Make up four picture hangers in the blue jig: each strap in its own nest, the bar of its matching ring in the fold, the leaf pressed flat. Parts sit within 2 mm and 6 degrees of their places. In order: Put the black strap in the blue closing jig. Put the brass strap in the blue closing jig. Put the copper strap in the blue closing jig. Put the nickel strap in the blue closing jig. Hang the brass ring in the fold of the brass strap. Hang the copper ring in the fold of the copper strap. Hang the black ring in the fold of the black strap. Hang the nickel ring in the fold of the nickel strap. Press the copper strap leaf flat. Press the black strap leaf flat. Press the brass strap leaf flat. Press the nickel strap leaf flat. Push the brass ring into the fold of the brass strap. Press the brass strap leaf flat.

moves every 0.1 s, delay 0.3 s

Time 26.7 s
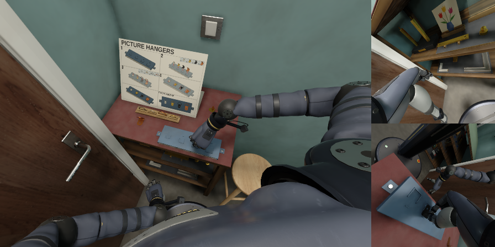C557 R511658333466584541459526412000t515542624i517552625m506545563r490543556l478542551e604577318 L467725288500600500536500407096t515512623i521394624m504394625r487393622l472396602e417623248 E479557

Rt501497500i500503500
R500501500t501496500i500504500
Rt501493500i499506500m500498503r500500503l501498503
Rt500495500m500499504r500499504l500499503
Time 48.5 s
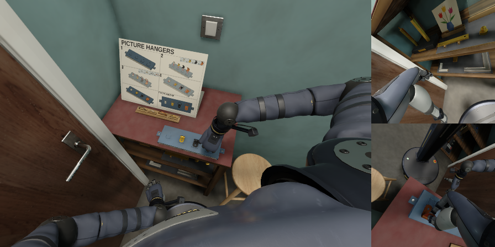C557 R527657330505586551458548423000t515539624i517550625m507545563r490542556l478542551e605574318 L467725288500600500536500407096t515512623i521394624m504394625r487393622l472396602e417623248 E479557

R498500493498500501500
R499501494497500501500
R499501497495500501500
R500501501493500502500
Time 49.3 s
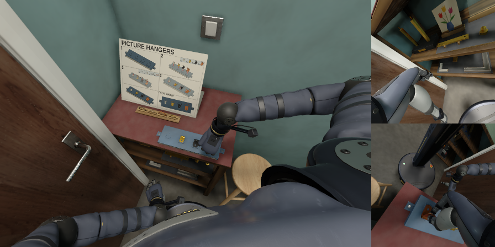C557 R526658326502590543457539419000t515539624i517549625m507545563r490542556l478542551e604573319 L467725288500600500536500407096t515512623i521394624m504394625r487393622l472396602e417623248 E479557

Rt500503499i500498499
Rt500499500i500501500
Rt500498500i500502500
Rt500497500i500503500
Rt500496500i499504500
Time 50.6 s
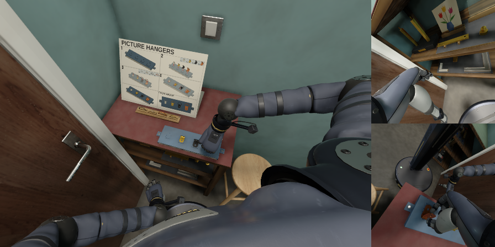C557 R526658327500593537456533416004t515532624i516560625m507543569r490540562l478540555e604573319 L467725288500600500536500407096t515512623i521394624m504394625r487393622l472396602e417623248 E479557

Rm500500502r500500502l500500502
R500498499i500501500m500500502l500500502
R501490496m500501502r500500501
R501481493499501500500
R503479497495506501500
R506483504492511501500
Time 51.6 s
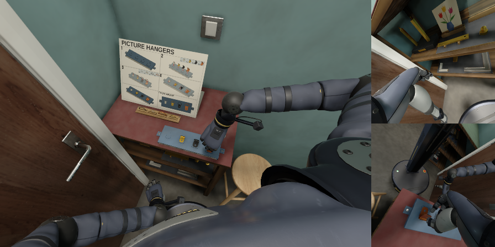C557 R528650326502595531449527419005t515533624i516562625m506544574r490540566l478539559e608569317 L467725288500600500536500407096t515512623i521394624m504394625r487393622l472396602e418623248 E479557

R522498532489515504500
R524500534490515505500
R524503535490515506500
R525504535490515506500
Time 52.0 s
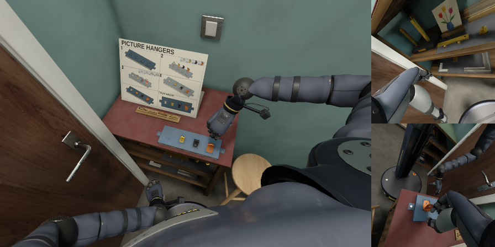C557 R535647335502599514431512429005t515533624i516562625m506544574r490540566l478539559e611566314 L467725288500600500536500407096t515512623i521394624m504394625r487393622l472396602e417623248 E479557

R524505534491515506500
R524507532492515507500e493507506
R522509530492515507500
R519510527492515508500
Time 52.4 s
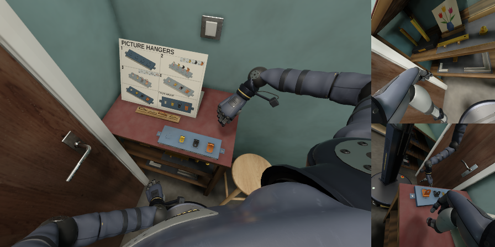C557 R545648350495600498416495446005t515533624i516562625m506544574r490540566l478539559e611567313 L467725288500600500536500407096t515512623i521394624m504394625r487393622l472396602e417623248 E479557

R515512521492515508500
R512513516494514508500
R506515510496511506500
R501516504497508504500
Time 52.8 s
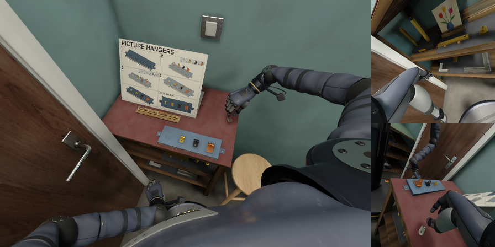C557 R554652362482598488408479468005t515533624i516562625m506544574r490540566l478539559e607572316 L467725288500600500536500407096t515512623i521394624m504394625r487393622l472396602e417623248 E478557

R499511501
R500504500500501501500
hold
hold
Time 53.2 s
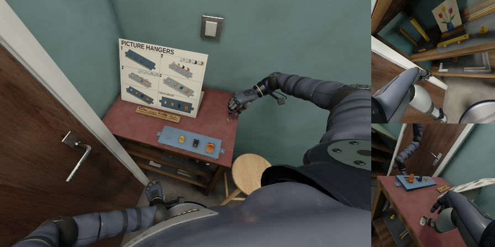C557 R557657367471594485406468484005t515533624i516562625m506544574r490540566l478539559e603579317 L467725288500600500536500407096t515512623i521394624m504394625r487393622l472396602e417623248 E478557

hold
R497504499500500499500e500505498
R495508498e498508498
R495510497e497509498
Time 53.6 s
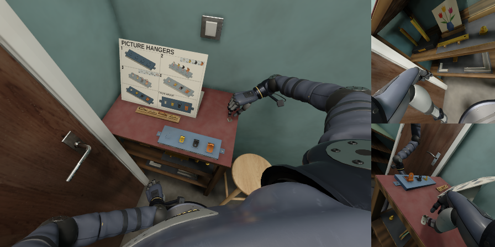C557 R557659367469594485407467486005t515533624i516562625m506544574r490540566l478539559e603580317 L467725288500600500536500407096t515512623i521394624m504394625r487393622l472396602e417623248 E479557

R497509498501500499500e498508497
R498508498e498506499
R498506499500500500500
hold
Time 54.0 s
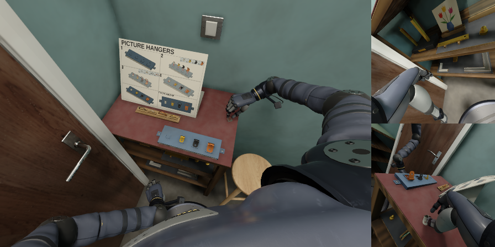C557 R555662366470594485406468486005t515533624i516562625m506544574r490540566l478539559e602582316 L467725288500600500536500407096t515512623i521394624m504394625r487393622l472396602e417623248 E479557

hold
hold
Rt500505500i500497500
hold
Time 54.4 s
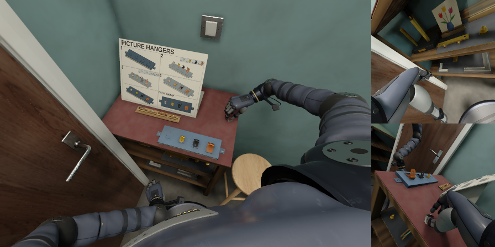C557 R554664366470594485406468486005t515533624i516562625m506544574r490540566l478539559e601584316 L467725288500600500536500407096t515512623i521394624m504394625r487393622l472396602e417623248 E478557

Ri500496500
Rt500504500i500496500
Rt500504500i500496500
Rt500504500i501496500
Rt500504500i501496500
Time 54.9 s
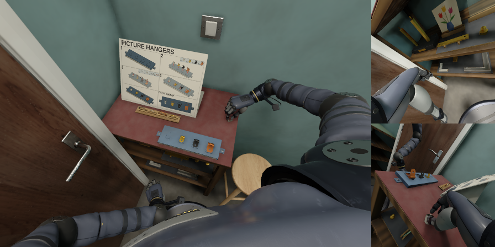C557 R554664366470594485406468486000t515537624i516559625m506544574r490540566l478539559e601584316 L467725288500600500536500407096t515512623i521394624m504394625r487393622l472396602e417623248 E478557

Ri501496500
Rt500504499i500497499
Rt501508497i501493497m500500497r500501498l501500498
Rt501511495i501490495r500500497
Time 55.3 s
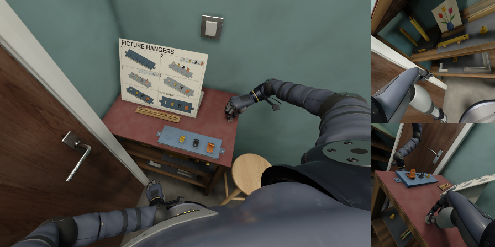C557 R554664366470594485406468486000t515541625i517555626m506544574r490540566l478539559e601584316 L467725288500600500536500407096t515512623i521394624m504394625r487393622l472396602e417623248 E479557

Rm500500497r500500497l501500497
Rt501511496i502489496m500500497r500500497
Rm500500497r500500497l500500498
Rm500500497r500500497l500500498
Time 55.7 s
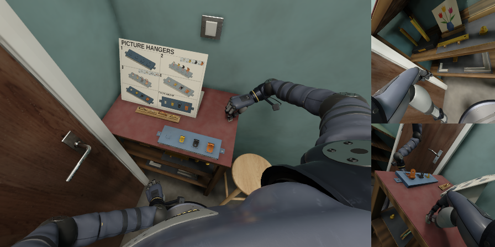C557 R554664366470594485406468486000t515543624i516554625m506544572r490540564l479539558e601584316 L467725288500600500536500407096t515512623i521394624m504394625r487393622l472396602e417623248 E479557

hold
Rm500500497r500501497l500501498
R499497500
R498491500500502499500m500500497r500501498l500501498
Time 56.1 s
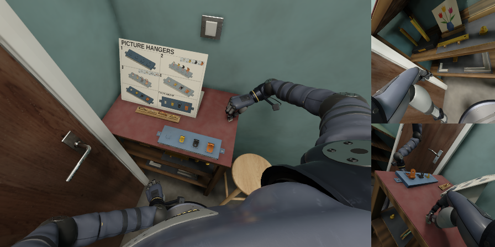C557 R554664366470594485406468486000t515543624i516554625m506544568r490540561l479540555e601584316 L467725288500600500536500407096t515512623i521394624m504394625r487393622l472396602e417623248 E479557

R496487499500506496500
R493487497501511492500m500501498r500501498l500501498
R489489496501515491500
R486491495500517491500
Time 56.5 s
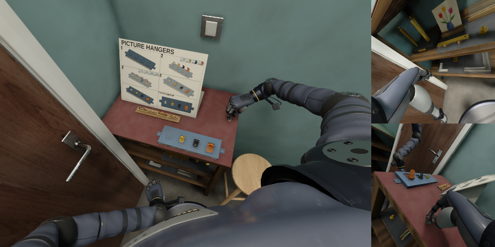C557 R554662366470594485406469487000t515543624i517553625m506544565r490541558l478541553e602583315 L467725288500600500536500407096t515512623i521394624m504394625r487393622l472396602e417623247 E479557

R484492495499517490500t502510496m500500499r499502499
R482492495498517490500
R479492495498517492500
R476493494497518493500
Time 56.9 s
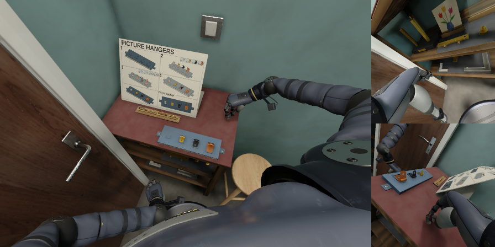C557 R550658365481598491402481507000t515543624i517553625m506545564r490542556l478542551e611575311 L467725288500600500536500407096t515512623i521394624m504394625r487393622l472396602e417623248 E478557

R475493493497518494500
R474493493497518495500
R474494493497518496500e494492510
R472495493498517497500e493498509
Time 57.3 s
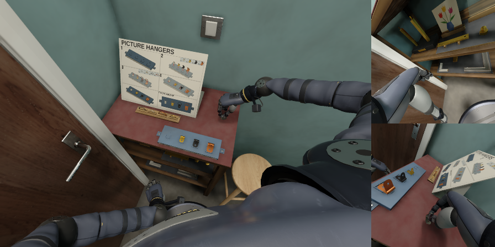C557 R542655363491599491405495532000t515543624i517553625m506545563r490543556l478542551e613569310 L467725288500600500536500407096t515512623i521394624m504394625r487393622l472396602e417623248 E479557

R471496493498518498500e493508506
R470497491499519499500
R470496491500520500500
R469497492501520502500
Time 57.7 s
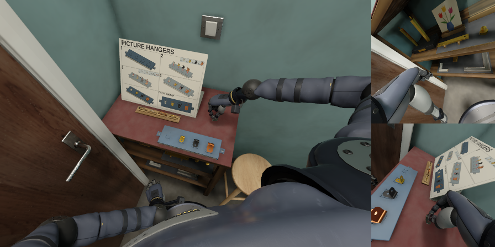C557 R530652360495599489417502555000t515543624i517553625m506545563r490543556l478542551e611567313 L467725288500600500536500407096t515512623i521394624m504394625r487393622l472396602e417623248 E478557

R469498492502520503500
R470498492504519503500
R472499491505519503500
R473500491506519503500
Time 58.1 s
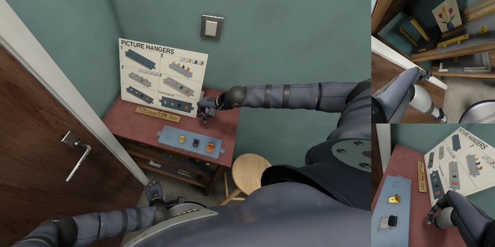C557 R517651356491599490436502576000t515543624i517553625m506545563r490543556l478542551e607573316 L467724288500600500536500407096t515512623i521394624m504394625r487393622l472396602e417623248 E478557

R474500492507518503500
R476501492508517503500
R477501492509517503500
R479502492510517503500
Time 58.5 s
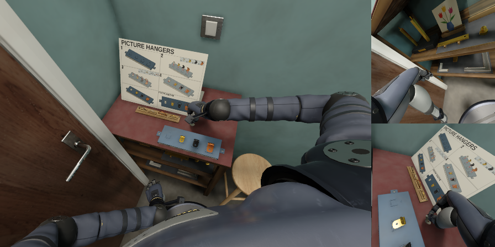C557 R504650352485599500460494591000t515543624i517553625m506545563r490543556l478542551e600586317 L467724288500600500536500407096t515512623i521394624m504394625r487393622l472396602e417623248 E479557

R480503492511517502500
R481504492511516501500e464528494
R483504493511516501500
R484504494512516500500
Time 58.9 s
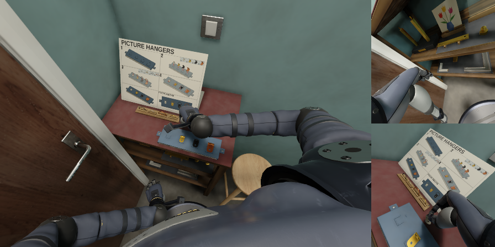C557 R494651350482597517485481597000t515543624i517553625m506545563r490543556l478542551e588600315 L467724288500600500536500407096t515512623i521394624m504394625r487393622l472396602e417623248 E478557

R486505494512516499500
R487504495512515499500
R488506495512515499500
R490506496512515498500
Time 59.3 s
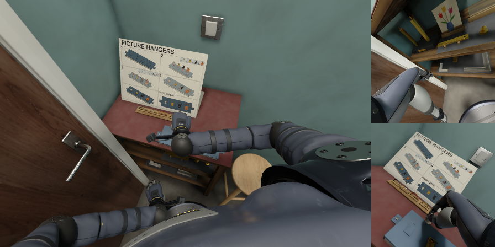C557 R487652348487592536509464593000t515543624i517553625m506545563r490543556l478542551e572612311 L467725288500600500536500407096t515512623i521394624m504394625r487393622l472396602e417623248 E479557

R491507497511514497500e466516479
R494511497508511498500e475516475
R497513498504507499500e485512478
R499508499502502499500e494506488
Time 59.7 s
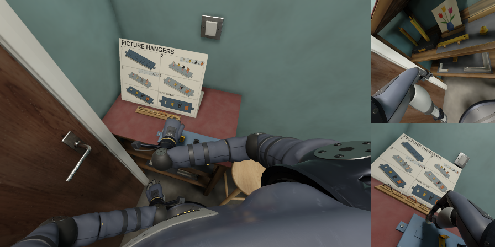C557 R483654347499584554528448581000t515543624i517553625m506545563r490543556l478542551e556620306 L467725288500600500536500407096t515512623i521394624m504394625r487393622l472396602e417623248 E478557

R500503500
R501501500500500500500
hold
hold
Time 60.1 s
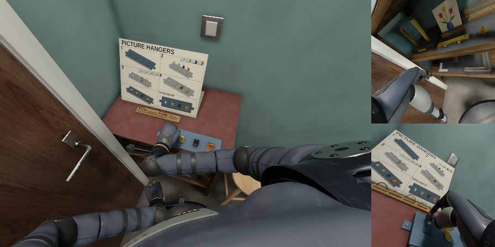C557 R481658346508579560535441573000t515543624i517553625m506545563r490543556l478542551e548625297 L467725288500600500536500407096t515512623i521394624m504394625r487393622l472396602e417623248 E479557

hold
R500502499503499499500
R500504499505498498500
R500505499504498498500
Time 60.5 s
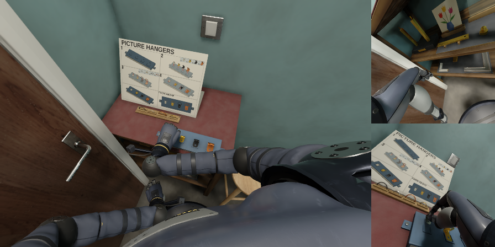C557 R481658346508579560535441573000t515543624i517553625m506545563r490543556l478542551e548625297 L467725288500600500536500407096t515512623i521394624m504394625r487393622l472396602e417623248 E479557

R500504498
R499503497
R499502497
R499501496
